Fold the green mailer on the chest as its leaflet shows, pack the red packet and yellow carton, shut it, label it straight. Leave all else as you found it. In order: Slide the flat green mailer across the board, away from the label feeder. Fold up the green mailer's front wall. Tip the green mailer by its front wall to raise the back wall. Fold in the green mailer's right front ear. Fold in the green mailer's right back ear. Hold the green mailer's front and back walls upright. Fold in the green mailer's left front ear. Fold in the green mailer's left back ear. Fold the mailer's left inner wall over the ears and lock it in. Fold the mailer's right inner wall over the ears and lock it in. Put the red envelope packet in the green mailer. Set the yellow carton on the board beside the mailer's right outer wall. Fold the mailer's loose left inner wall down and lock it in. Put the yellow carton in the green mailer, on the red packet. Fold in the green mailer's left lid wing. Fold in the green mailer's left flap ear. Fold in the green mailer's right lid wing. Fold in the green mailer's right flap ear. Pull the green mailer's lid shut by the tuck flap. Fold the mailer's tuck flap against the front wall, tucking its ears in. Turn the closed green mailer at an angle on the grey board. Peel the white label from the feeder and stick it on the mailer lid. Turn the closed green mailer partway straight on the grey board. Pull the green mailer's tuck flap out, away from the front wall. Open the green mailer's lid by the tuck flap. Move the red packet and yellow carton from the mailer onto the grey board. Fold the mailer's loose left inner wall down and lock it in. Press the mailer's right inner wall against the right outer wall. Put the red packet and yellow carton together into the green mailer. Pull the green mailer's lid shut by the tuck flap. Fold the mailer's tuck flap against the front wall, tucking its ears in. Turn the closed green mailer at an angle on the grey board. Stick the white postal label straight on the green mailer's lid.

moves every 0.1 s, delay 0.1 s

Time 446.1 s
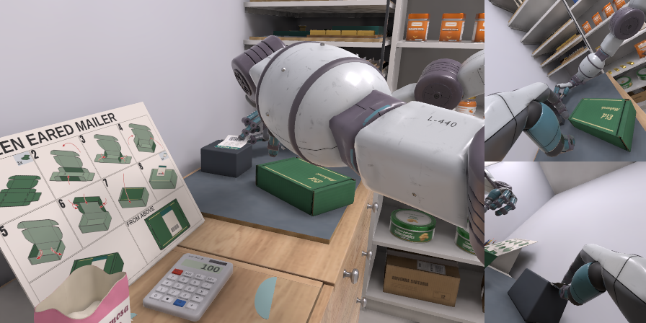C519 R503585555421547461458412479000t522551653i525568655m509554590e632537521 L519560464502594534492534406038t522471653i530413654m506413654e561532321

Rm500500496
Rm500500496
Rm500500496
Rm500500496
Rt501507498i501490497m500500496
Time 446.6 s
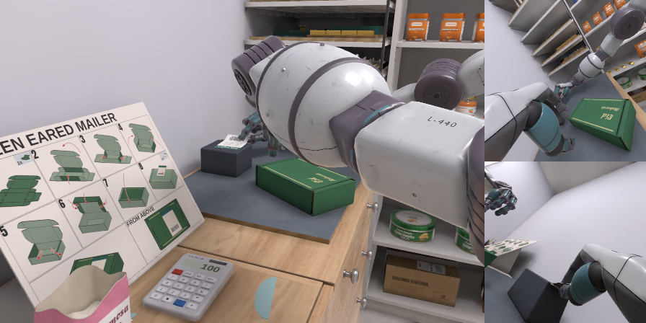C519 R503585555421547461458412479000t522552652i525568655m509554584e632537521 L519560464502594534492534406038t522471653i530413654m506413654e561532321

Rm500500497
hold
Rm500501498
R501500501
R502495502
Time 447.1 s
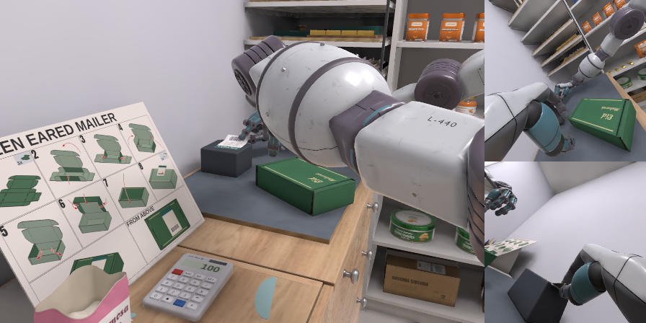C519 R503585555421547461458412479000t521551653i525568655m509554580e632537521 L519560464502594534492534406038t522471653i530413654m506413654e561532321

R503489503
R505485504500501500500
R505480504
R504472504
R503464501e524512509
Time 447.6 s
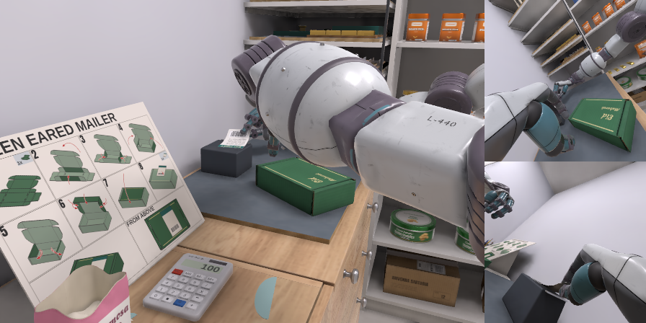C519 R505578556421548462457412479000t522551653i525567655m509555579e644548523 L520560464502594534492534406038t522471653i530413654m506413654e561532321

R508474491499504502500e537528503
R515491480497507502500
R520502473497509503500
R522500470497511504500e552547482
R526501462496514505500e558549476
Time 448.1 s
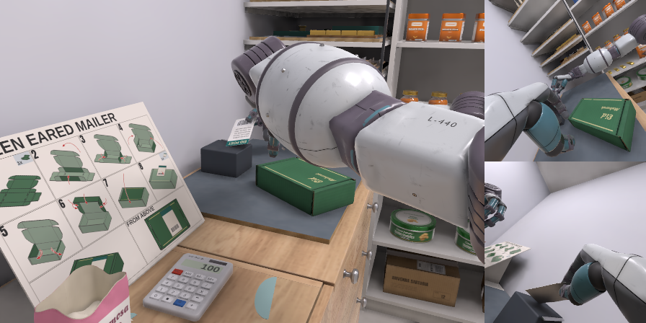C519 R511569549417545468457411485000t522551653i525567655m509555579e666566521 L519560464503594534492534406038t522471653i530413654m506413654e561532321

R530502454495516506500e560550466
R533502449494517506500
R534500449495517506500
R534501450495518506500
R533502450495518506500
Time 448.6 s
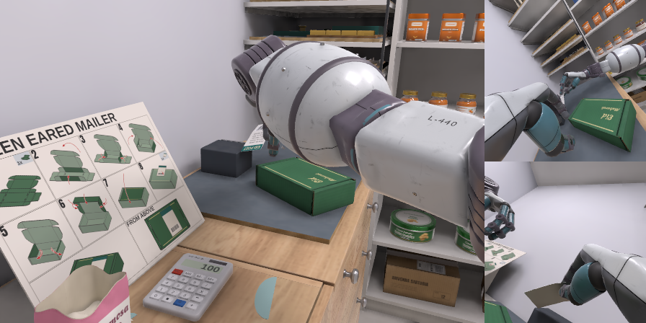C519 R527569527408537490462408504000t522551653i525567655m509555579e694589499 L519560464502594534492534406038t522471653i530413654m506413654e561532321

R532501451495518506500e527536411
R531501453495517505500
R528502456495516505500e512521395
R525501459496515504500e504512389
R519504466497512503500e499503403 L500500500
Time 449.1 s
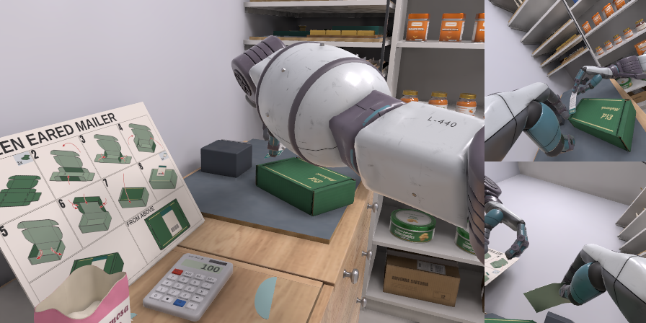C519 R542568505406530514474406522000t522551653i525567655m509555579e704602454 L519560464502594534492534406038t522471653i530413654m506413654e561532321

R511512474e499499433
R504513485e498498463
R500510494e499499485
Re499499496
hold
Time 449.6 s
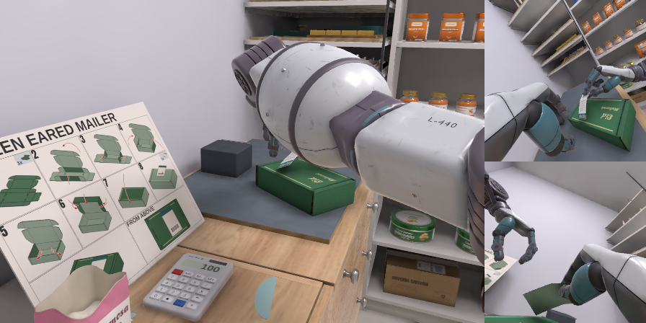C519 R547572496407529522477406526000t522551653i525567655m509555579e704601435 L519560464502594534492534406038t522471653i530413654m506413654e561532321

hold
hold
R495498505500498500500e500502519
R490498510500497500500e499502534
R493501511500497500500
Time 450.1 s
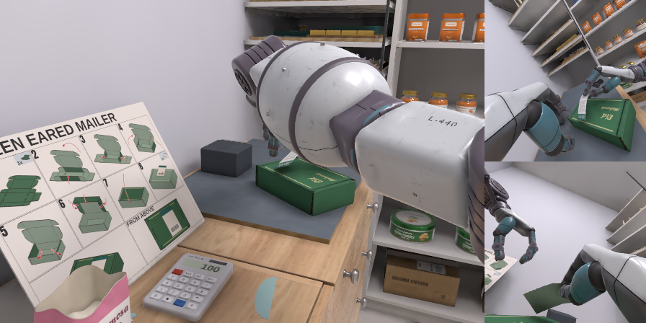C519 R545571497406529520477406525000t522551653i525567655m509555579e704602442 L519560464502594534492534406038t522471653i530413654m506413654e561532321

R499507505500498500500
R504508500
R505506499e506501501
R504505500
R504506501
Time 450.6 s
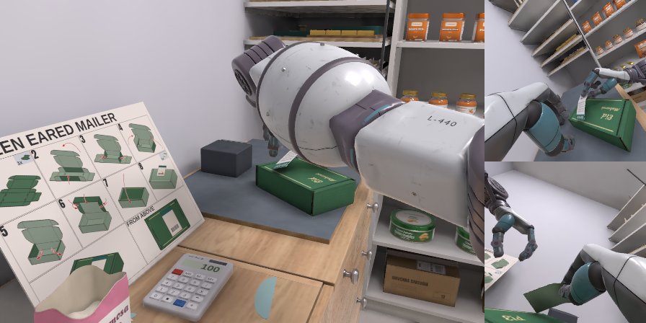C519 R546574499406528518476406524000t522551653i525567655m509555579e706602445 L519560464502594534492534406038t522471653i530413654m506413654e561532321

R502504500
hold
hold
R500500500
R500501501
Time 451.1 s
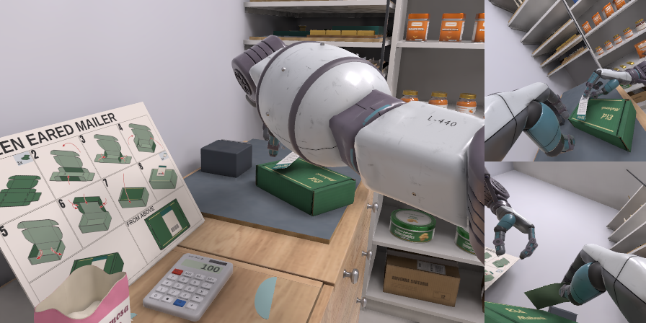C519 R546576499406528518476406525000t522551653i525567655m509555579e706602444 L519560464502594534492534406038t522471653i530413654m506413654e561532321

R502504501
R504506500500499500500
R505508500
R505508501
R504508501e505500501
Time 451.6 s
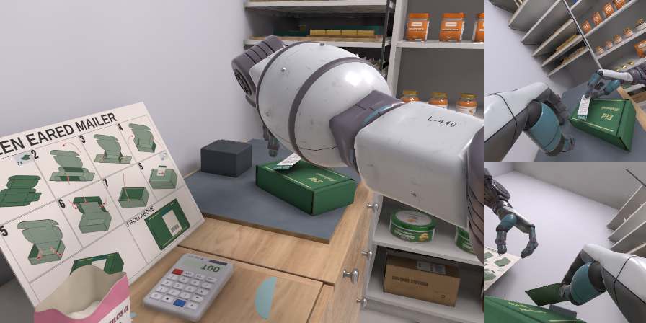C519 R548578499406528517476406524000t522551653i525567655m509555579e708602443 L519560464502594534492534406038t522471653i530413654m506413654e561532321

R504508500e506500503
R503508500e505500502
R503507500e503500499
R502504501e501500499
Re501500499
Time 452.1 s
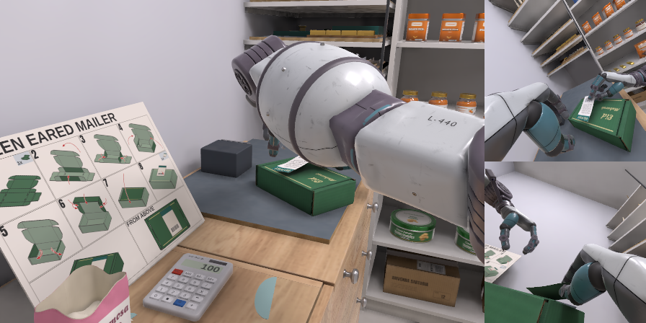C519 R550582500406528517476406524000t522551653i525567655m509555579e710602444 L519560464502594534492534406038t522471653i530413654m506413654e561532321

hold
hold
L506505513493500501500
L512509525485501501500
L515511534480501502500
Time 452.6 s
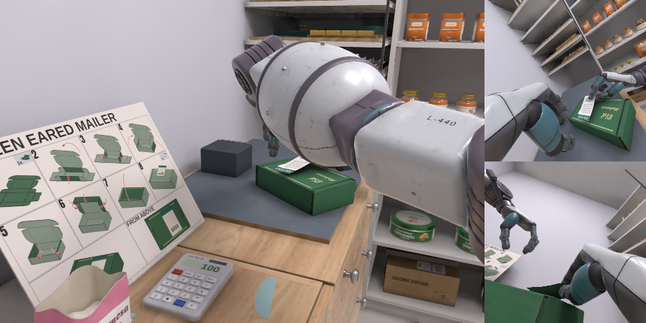C519 R550582499406528517476406524000t522551653i525567655m509555579e710602443 L521562467502596528492528404038t522471653i530413654m506413654e558530327

L514512533479501502500
R500501500500499500500 L515512532480501502500e486479552
L515511531480501502500e488479555
L515511532481501503500e492480558
L515514530482501503500
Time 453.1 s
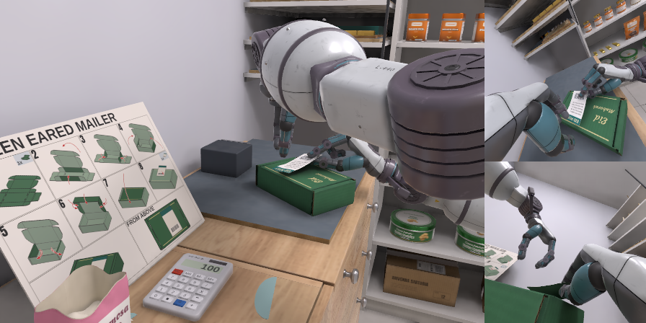C519 R550582499406528517476406524000t522551653i525567655m509555579e710602444 L528568481500600493489493401038t522471653i530413654m506413654e551520354

L509521520488501502500
L503530508
L500529499
L500519498
L500514499
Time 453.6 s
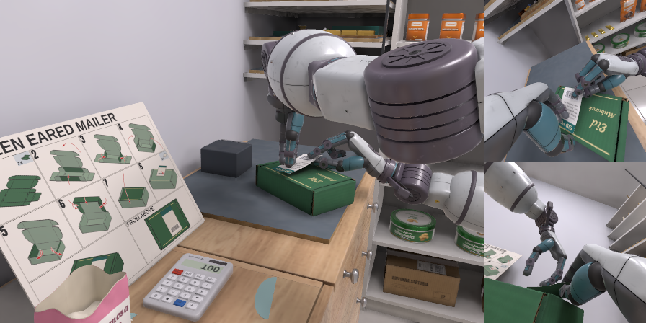C519 R550582500406528517476406524000t522551653i525567655m509555579e710602444 L531580487498598479489479403038t522471653i530413654m506413654e553522364

L501515500
L500509501
hold
Li500496501
hold
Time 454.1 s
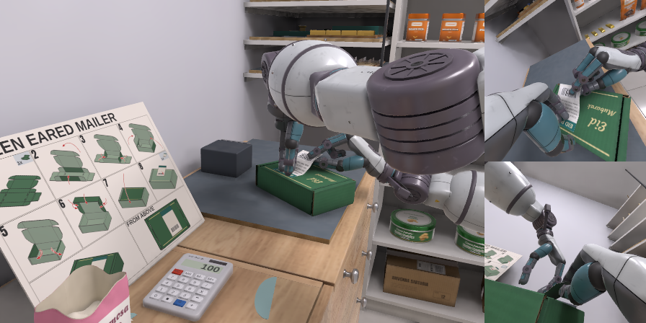C519 R550582499406528517476406524000t522551653i525567655m509555579e710602444 L531583488497598480488480403037t522471653i530416654m506413654e554524364

Rt501506498i501493498m500501500 Li500495501
R500499501t500502499i500498499 Li501495502
R500498501t500499500i500501500m500499500 Li501494502
Rm500499500
R500498501i500501500 Li500493501
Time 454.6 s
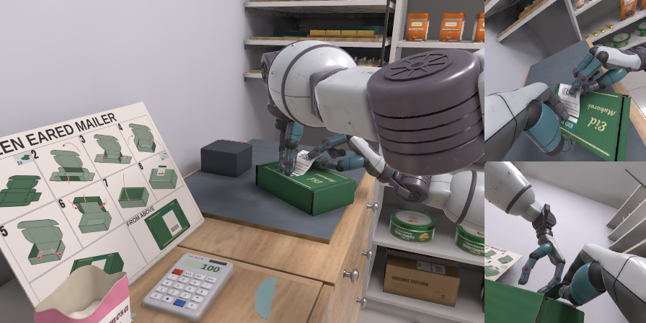C519 R550582500406528517476406524000t522549653i525567655m509555579e710602445 L531583488497598480488480403037t522471653i530415654m506413654e554524364

Rt500499500i500502500
R499498501t500498500i500503500
Rt499493500i499507500m500500502 Li500492502
R499499502t500490499i499507500m500500505
R499499502t499490499m500500510
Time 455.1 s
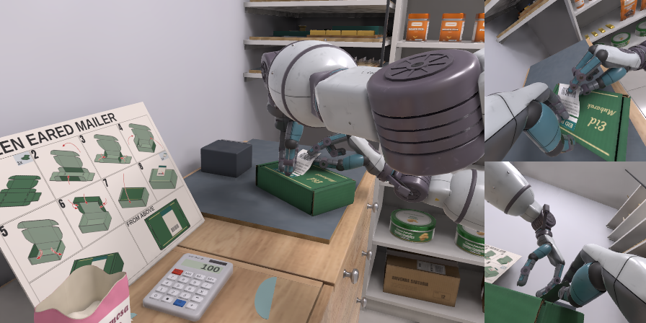C519 R550581500406528517476406524000t521545653i524572655m509554580e710602445 L531583487497598480488480403037t522471653i530415654m506413654e554524364

R499499501t500492499e498500496 Li500491501
R499499500
R500499500m500500503 Li500490501
Rt501498501m500500503 Li500490502
Rt501499501
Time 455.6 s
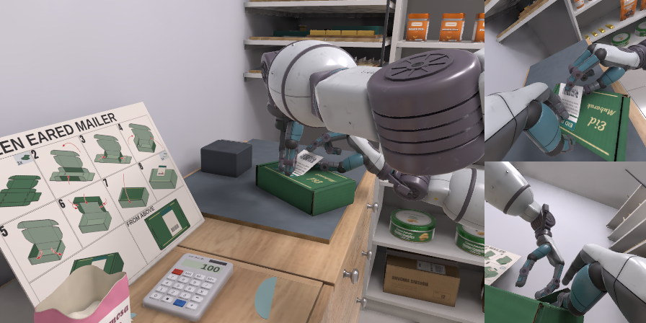C519 R550580500406529517476406524008t521536652i524576655m509554590e710602445 L531583487497598480488480403037t522471653i530414654m506413654e554524364

Rt501500501m500500502
Rt501501501
Li500490501
R502500500t501502501 Li500489501
R505500500
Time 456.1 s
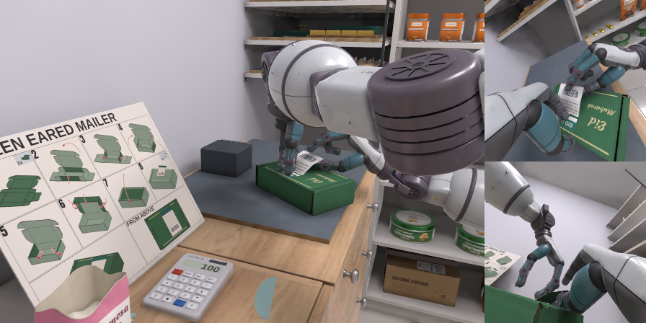C519 R550580500406528517476406524007t522537653i524576655m509554592e710602444 L531583487497598480488480403038t522471653i530414654m506413654e554524364

R508500500t500502500 Li500489502
R509500499
R512500499t499504499
R515500498t499505499
R517499498t498506498 Li499494501
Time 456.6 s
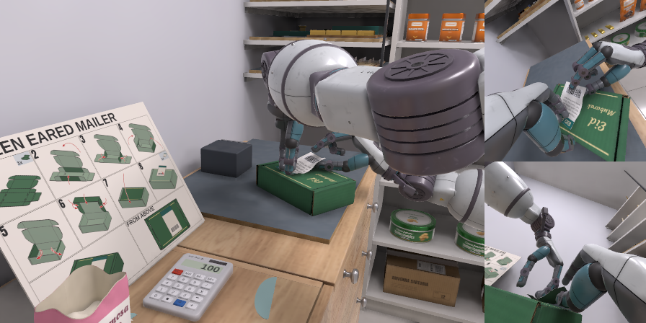C519 R554581499406528517476406524009t523536655i524576655m509554592e714602443 L531583488498598481488481403040t522471653i530409656m506413654e554524364

R520498498t497507498
R529493501 L499507499498499501500i499499500
R538488503t499503499 Li499500500
R542485505t500499500 Li500501499
R540485504t501497501 Li500501500
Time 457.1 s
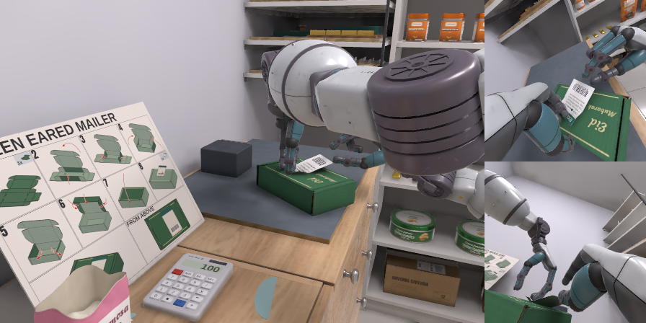C519 R568577499406529517476406524002t521542653i524576655m509554592e730600443 L531583488498598481488481403040t522471653i530409655m506413654e554524364

R525490503 Li500501500
R509497501 Li500502500
hold
Li500503500
Li500503500
